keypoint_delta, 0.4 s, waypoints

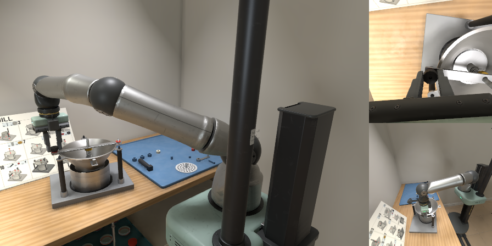R -473 366 856, 0 100 0, 75 0 66, 26. Base. Camera 567, 1 29 96, 100 -2 0

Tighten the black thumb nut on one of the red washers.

R500500500516500523484500477 B500500500
